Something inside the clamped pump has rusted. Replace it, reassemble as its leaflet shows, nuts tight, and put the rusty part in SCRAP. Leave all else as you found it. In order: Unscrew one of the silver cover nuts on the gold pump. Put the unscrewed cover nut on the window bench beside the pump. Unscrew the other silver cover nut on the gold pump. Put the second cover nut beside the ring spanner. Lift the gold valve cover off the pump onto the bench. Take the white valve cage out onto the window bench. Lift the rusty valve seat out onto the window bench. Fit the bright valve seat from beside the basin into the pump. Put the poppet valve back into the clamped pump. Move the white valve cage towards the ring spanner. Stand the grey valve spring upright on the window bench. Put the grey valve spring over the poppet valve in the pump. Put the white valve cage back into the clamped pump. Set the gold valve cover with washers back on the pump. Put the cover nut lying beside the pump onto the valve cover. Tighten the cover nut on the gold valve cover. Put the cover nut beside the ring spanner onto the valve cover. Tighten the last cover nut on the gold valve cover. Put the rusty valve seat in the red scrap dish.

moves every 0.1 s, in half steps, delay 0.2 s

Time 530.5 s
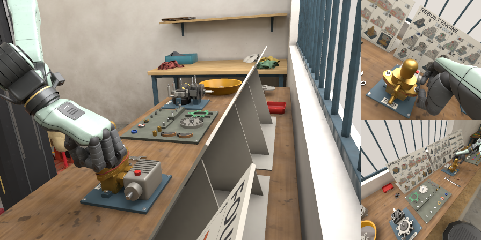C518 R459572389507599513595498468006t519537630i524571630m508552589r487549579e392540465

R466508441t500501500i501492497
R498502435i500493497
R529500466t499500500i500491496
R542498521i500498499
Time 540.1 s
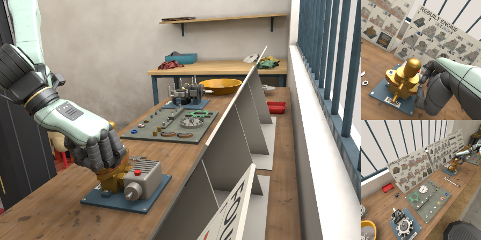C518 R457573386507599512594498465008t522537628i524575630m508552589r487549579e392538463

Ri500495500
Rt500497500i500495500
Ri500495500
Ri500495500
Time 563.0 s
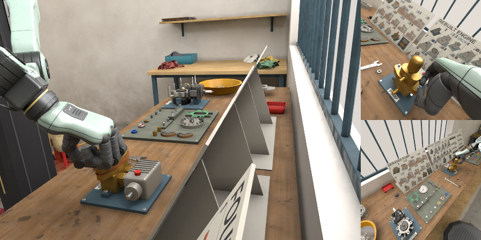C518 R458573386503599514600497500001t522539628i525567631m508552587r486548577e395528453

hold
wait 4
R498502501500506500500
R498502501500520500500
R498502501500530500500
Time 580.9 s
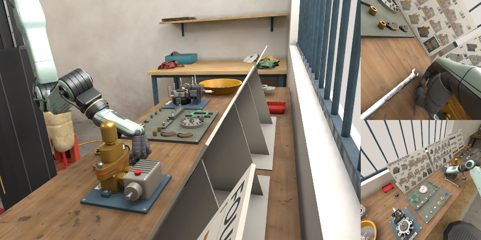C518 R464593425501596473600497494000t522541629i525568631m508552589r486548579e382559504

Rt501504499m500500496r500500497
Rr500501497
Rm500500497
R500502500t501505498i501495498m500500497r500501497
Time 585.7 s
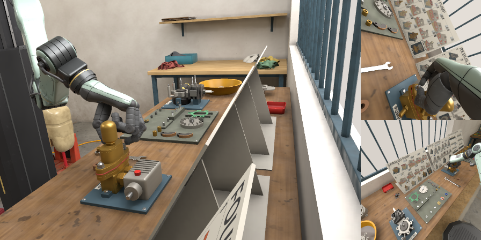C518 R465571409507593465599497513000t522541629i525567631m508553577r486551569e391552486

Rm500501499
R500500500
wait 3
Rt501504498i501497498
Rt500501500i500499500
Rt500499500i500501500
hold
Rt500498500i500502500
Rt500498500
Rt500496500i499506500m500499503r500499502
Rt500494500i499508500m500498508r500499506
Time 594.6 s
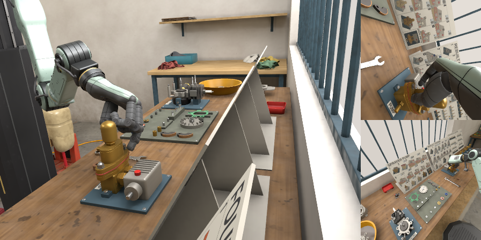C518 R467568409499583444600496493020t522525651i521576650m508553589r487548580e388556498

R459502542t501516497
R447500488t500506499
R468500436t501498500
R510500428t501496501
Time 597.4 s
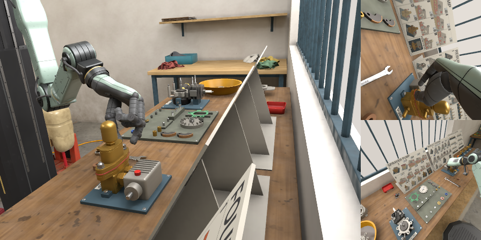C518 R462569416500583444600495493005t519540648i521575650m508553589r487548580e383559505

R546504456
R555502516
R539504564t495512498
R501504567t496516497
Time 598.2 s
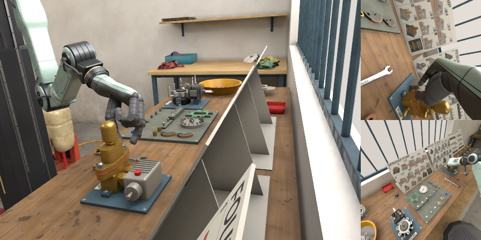C518 R462569416500583444600495493004t518541648i521575650m508553589r487548580e383559505

R545504452
R553504512
R538504562t495511498
R502504569t497516497
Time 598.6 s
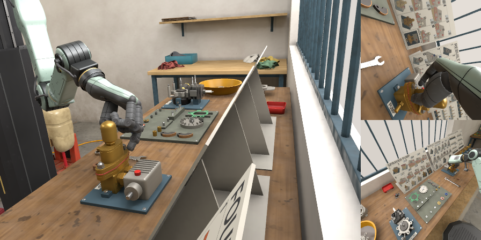C518 R467568408499583445600496493020t522525650i521576650m508553589r487548580e388556498

R460504543t502517497
R449500487t501506499
R467500434t501499501
R508500429t501496501
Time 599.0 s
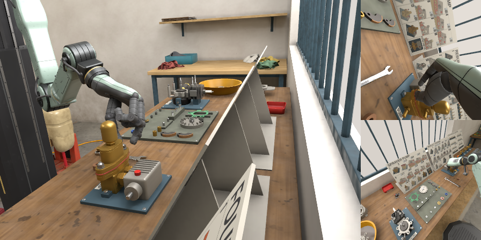C518 R462569416500583444600495493004t519541648i521575650m508553589r487548580e383559505

R545506459
R555502516
R538504562t496511498
R501504567t497516498
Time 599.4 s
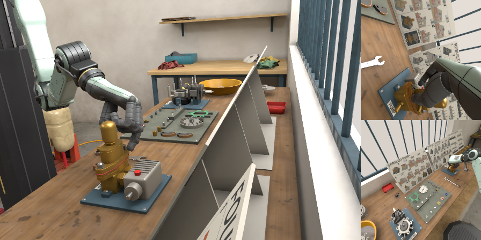C518 R467568409499583444600496493020t521525650i521576650m508553589r487548580e388556498

R459502542t501516497
R449500487t501506499
R468500436t501499500
R508500429t501496501
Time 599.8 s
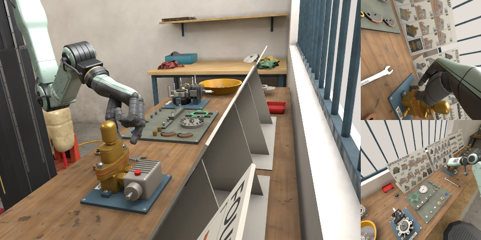C518 R462569416500583444600495493004t519541648i521575650m508553589r487548580e383559505

R545506457
R555502516
R539504564t495511498
R501504567t497515498
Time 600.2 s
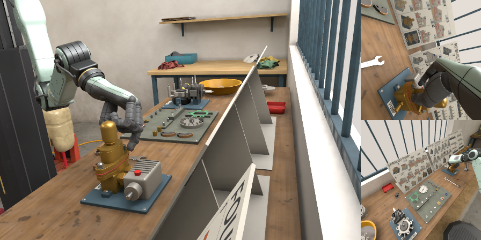C518 R467568409499583444600496493020t522525650i521576650m508553589r487548580e388556498

R459504542t502516497
R449500487t501506499
R467500434t501499500
R488500431t501497501
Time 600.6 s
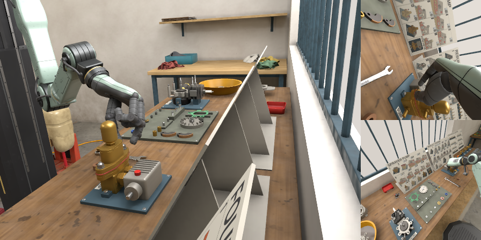C518 R462569416500583444600495493004t519541648i521575650m508553589r487548580e383559505

R495508463
Rt500498500
R493502494t500499500i500498500
hold
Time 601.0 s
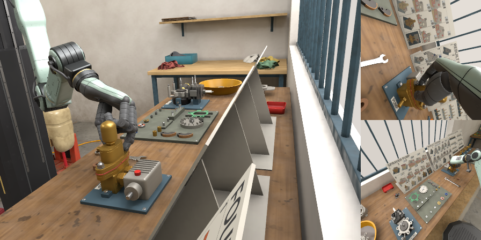C518 R462568408501583444600495494008t519537649i521577650m508553590r487548580e385557499

R518502490i500496499
R549502488i499495499
R554502520
R539502566t498513498i499500500
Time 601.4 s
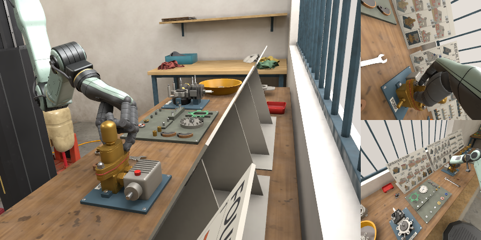C518 R465568406500583444600496493019t521526650i521575650m508553589r487548580e388556497

R504502570t499519497i500501500
R460502544t502517497i500502500
R450500489t501506499
R467502434t500498500
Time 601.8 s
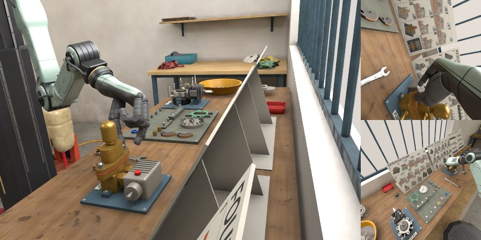C518 R465569418500583444600496493005t519540648i521574650m508553590r487548580e384559505

R508502427t500496501
R545506459
R555500516t499499500i500498500
R539504564t496511498
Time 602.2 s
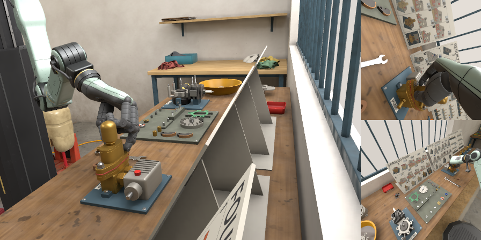C518 R465568407500583445600496493018t523527650i521576650m508553589r487548580e388556498

R501504567t497515498
R458504540t503516498
R449500487t501506499
R468500436t501499500
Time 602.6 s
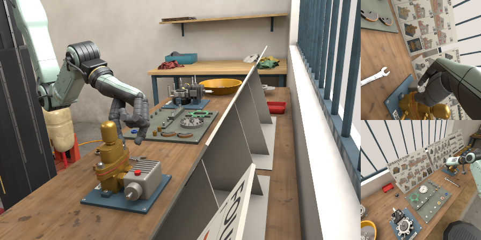C518 R465569417500583444600496493006t519539648i521575650m508553589r487548580e384559505

R509502431
R545508457t500497500
R554502514t500499500
R540504561t496510499
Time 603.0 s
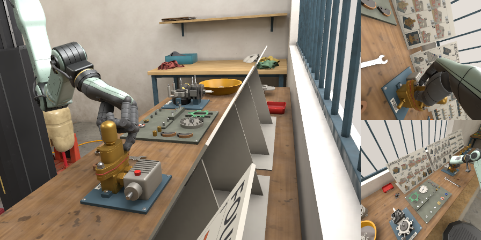C518 R465568407500583445600496493018t523527650i521576650m508553589r487548580e388556498

R503504566t497515498
R459504542t501516498
R447500488t501507499
R466500436t501499500
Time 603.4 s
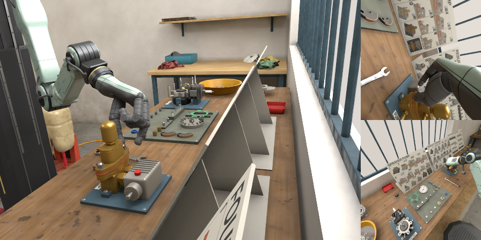C518 R465569417500583444600496493006t519539649i521575650m508553589r487548580e384559505

R508500429
R546506456t500497500
R554502514
R539504564t496511499
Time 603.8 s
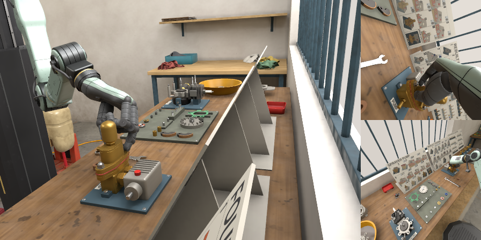C518 R465568407500583445600496493018t523527650i521576650m508553589r487548580e388556498

R503504566t497516498
R459504542t502516498
R447500488t501506499
R468500436t501499500
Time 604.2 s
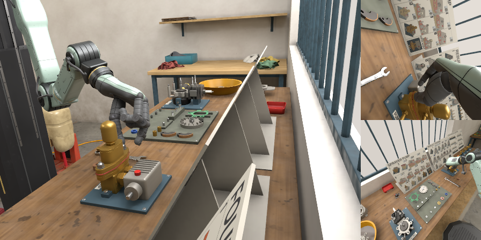C518 R465569417500583444600496493006t518539649i521575650m508553589r487548580e384559505

R510500428t501496500
R546508456
R554502514
R539504564t496512499
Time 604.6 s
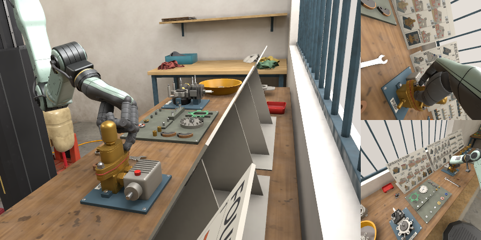C518 R465568407500583445600496493019t523526650i521576650m508553589r487548580e388556498

R501504567t497516498
R457504542t502516498
R447502488t501506499
R468500436t501499500
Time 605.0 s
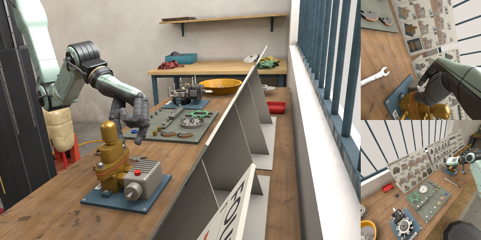C518 R465569417500583444600496493006t519539649i521575650m508553589r487548580e384559505

R498500429t501496501
R516508461t500497500
R520502491
hold
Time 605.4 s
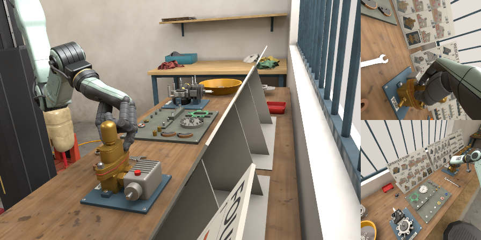C518 R463569407500583445600496494012t520533650i521576650m508553589r487548580e386557499

Rt499507499
Rt498508499
Rt498510498
Rt498511498
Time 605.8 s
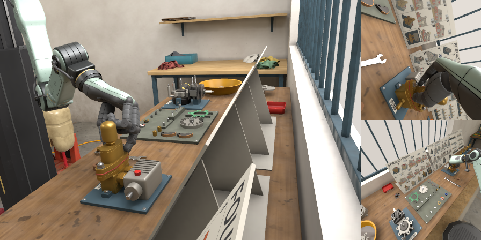C518 R463569406500583444600496493014t521531650i521575650m508553589r487548580e387557498

Rt498512497
Rt497513497
R506500499t497513497
R519500498t497514497
R538500497t497515497
R544500522t497518496
R538502562t498525494
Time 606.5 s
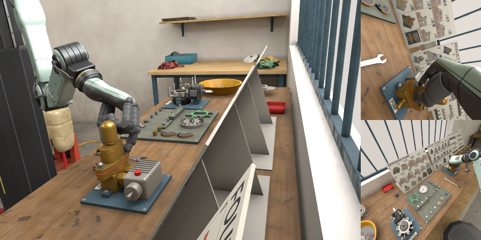C518 R464569407499583444600496493017t520528650i521575650m508553589r487548580e388556497

R505502567t499528493
R460506543t505522494
R449504487t504508498
R467500434t502491503
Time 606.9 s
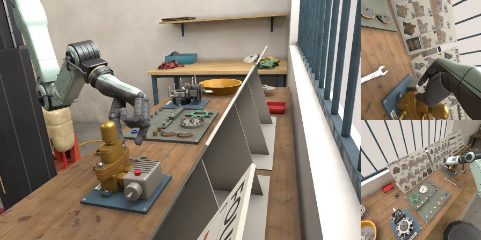C518 R467569417500583444600496493000t516547645i521575650m508553589r487548580e384559505

R509500429t502486505
R547506458t501488503
R555502511t498495501
R539506560t494508499
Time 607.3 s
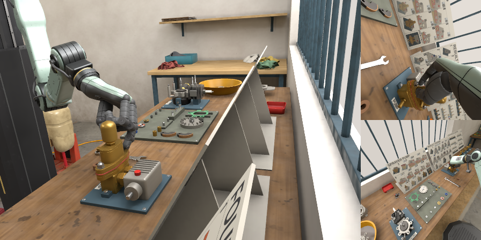C518 R464568407500583445600496494010t524535649i521576650m508553589r487548580e388556498

R501504567t496513498
R457504542t501515498
R448500490t501506499
R468500436t501500500
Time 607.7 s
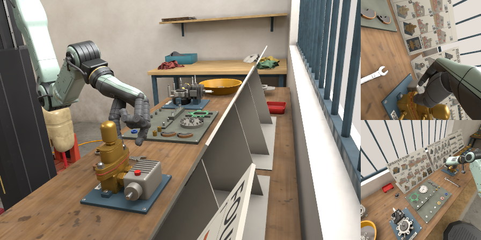C518 R467569417500583444600496493009t518536649i521575650m508553589r487548580e384559505

R498502429
R516508461t501498500
R520502491
hold
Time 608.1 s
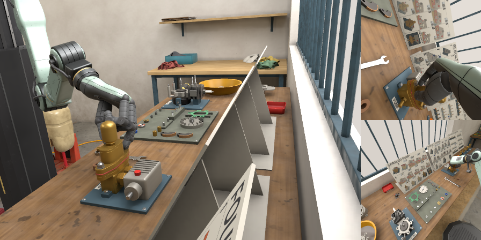C518 R462569407501583444600495494010t520536649i521577650m508553589r487548580e386557499

Rt499507499
Rt499509499
hold
Rt498511498
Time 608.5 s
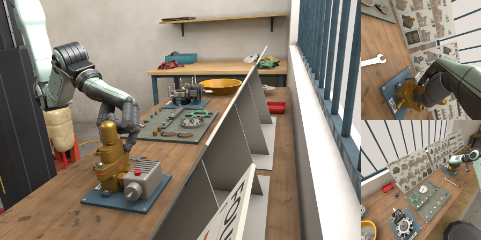C518 R463569406500583444600496493014t521531650i521575650m508553589r487548580e387557498

Rt498512498
Rt498513497
Rt498513497
Rt498514496
Rt498515496
Rt497515496
Rt497516496
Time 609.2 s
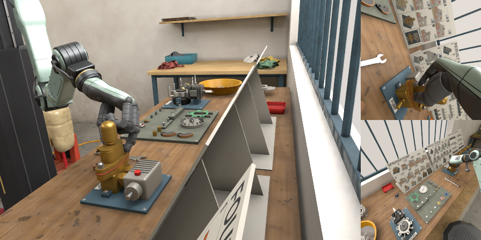C518 R463569407500583444600496493012t520533649i521576650m508553589r487548580e386557498

hold
Rt498517496
Rt498518495
Ri499500499
R510492498i499501499
R510480498
R510468498
R509462500t497518494
R509470500t496519494
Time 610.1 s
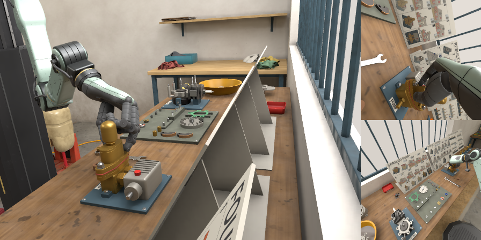C518 R463567406499583445600496493012t520534649i521577650m508553590r487548580e387556497

R511484500
Rt498509498i500499500r500500499
Rt499510498i501495499m500499497r500501497
Rt500513497i501492498m500500496r500500496
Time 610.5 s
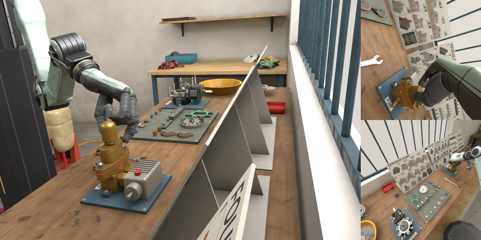C518 R463563407499583444600496493011t521535649i521577650m508553590r487548580e388556496

hold
Rt498507499i499505502
Rt497492502i498520504m500499501r500500501
Rt497472502i497538503m500500502r500500502
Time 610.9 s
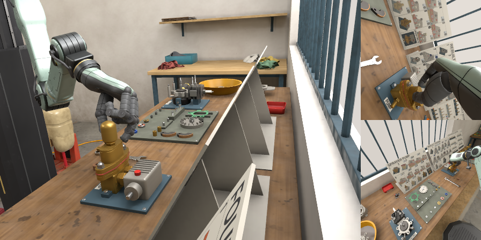C518 R463563407500583444600496493011t522533650i521573649m508553586r487548576e388556496

Rt498460498i499537499m500500502r500500503
Rt500466496i501526497m500500502r500500503
Rt500481496i501516496m500500502
hold
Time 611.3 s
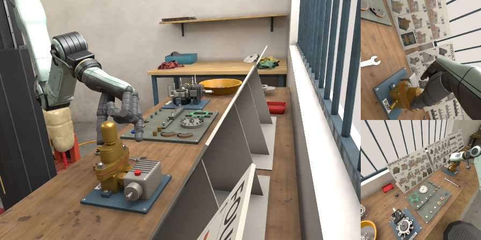C518 R464562406500583444600496493064t520499651i519613651m508553588r487548579e389556496

hold
R500500500
hold
hold
